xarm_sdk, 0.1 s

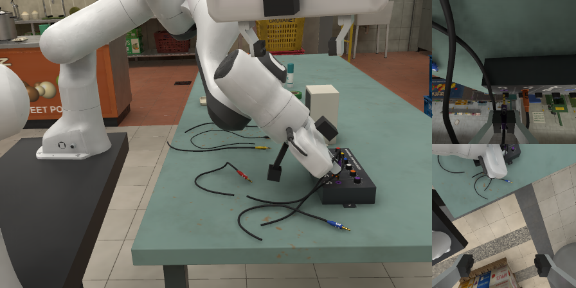R 527 -383 336, 11 9 -99, 87 -49 5, 80. L 662 -163 75, 70 -14 -70, 19 98 -1, 7. Camera 405 -872 407, 4 93 -36, 100 -6 -4
right.set_servo_cartesian([527.1, -383.0, 335.9, 177.0, -7.5, 60.7])
right.set_gripper_position(850)
left.set_servo_cartesian([662.0, -163.3, 74.8, -179.5, 45.8, 169.6])
left.set_gripper_position(71)

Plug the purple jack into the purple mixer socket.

left.set_servo_cartesian([663.3, -163.8, 71.7, -179.4, 45.9, 169.6])
left.set_gripper_position(0)
